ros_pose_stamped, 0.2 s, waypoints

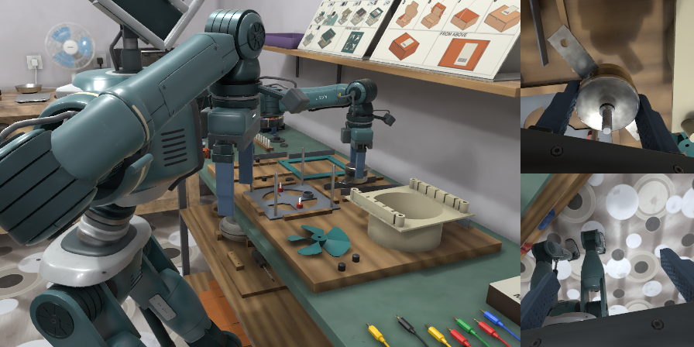R 300 -268 1099, 0 0 -100, 0 -100 0, 110. L 483 343 939, 1 1 -100, 21 -98 -1, 59. Base. Camera 441 -858 1333, -17 93 -33, 98 18 1
right_pose: {position: {x: 0.2997, y: -0.2678, z: 1.0990}, orientation: {x: -1.000, y: 0.000, z: 0.001, w: 0.000}}
right_gripper: {position: 0.1100}
left_pose: {position: {x: 0.4834, y: 0.3435, z: 0.9392}, orientation: {x: -0.995, y: -0.104, z: -0.003, w: 0.004}}
left_gripper: {position: 0.0588}
base: {forward: 0.0000, left: 0.0000, turn_left: 0.000}

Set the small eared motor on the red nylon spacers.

right_pose: {position: {x: 0.2997, y: -0.2678, z: 1.0988}, orientation: {x: -1.000, y: 0.000, z: 0.000, w: 0.000}}
left_pose: {position: {x: 0.4578, y: 0.3404, z: 0.9951}, orientation: {x: -0.983, y: -0.181, z: -0.001, w: 0.001}}
left_gripper: {position: 0.0490}
base: {forward: -0.0001, left: 0.0001, turn_left: 0.000}
